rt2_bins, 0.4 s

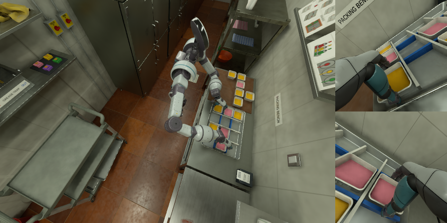R 621 -546 58, 2 1 -100, 100 -3 2, 107, tips 21 -5 153, 30 122 155, 5 123 154. L 508 -119 55, 6 2 -100, -100 1 -6, 102, tips 22 3 154, 30 -120 155, 6 -120 155. Base. Camera 157 -1013 1288, -15 44 -89, 93 37 3

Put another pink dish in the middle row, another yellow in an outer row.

0 129 136 150 130 131 128 24 128 128 128 128 127 128 128 127 128 130 135 151 129 133 128 37 128 129 128 128 128 128 128 128 128 128 128 128
